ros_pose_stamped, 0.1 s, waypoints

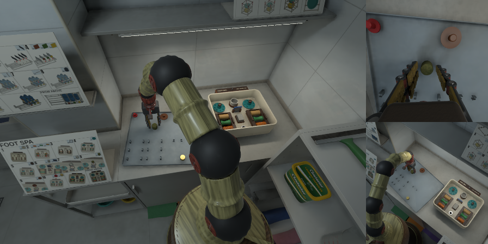R 665 -36 870, 0 1 -100, -40 -92 -1, 47. Base. Camera 43 151 1738, 50 -32 -81, -54 -84 0
pose: {position: {x: 0.6647, y: -0.0363, z: 0.8702}, orientation: {x: -0.979, y: 0.205, z: 0.000, w: 0.003}}
gripper: {position: 0.0466}
base: {forward: 0.0000, left: 0.0000, turn_left: 0.000}

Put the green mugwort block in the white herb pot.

pose: {position: {x: 0.6647, y: -0.0362, z: 0.8706}, orientation: {x: -0.979, y: 0.204, z: 0.001, w: 0.003}}
gripper: {position: 0.0236}
base: {forward: -0.0003, left: -0.0002, turn_left: 0.001}
